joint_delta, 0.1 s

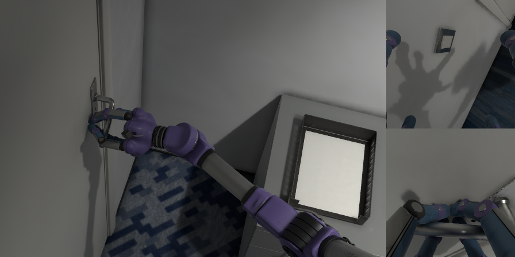R joints 36 20 52 -110 32 -158, 911 -421 955, 95 21 -23, 20 -98 -9, 11, tips 0 -13 177, 13 -2 177, 0 17 179, -17 0 179. L joints 26 111 136 -118 92 -84, 475 417 1288, 57 21 -79, -9 -94 -31, 195, tips 0 110 179, 110 0 179, 0 -110 179, -110 0 179. Camera 262 372 2420, 23 -52 -82, -85 -52 9

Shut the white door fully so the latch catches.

R505499493503501494508t500490501i511505504m500500500r500500500 L499503500502497502500
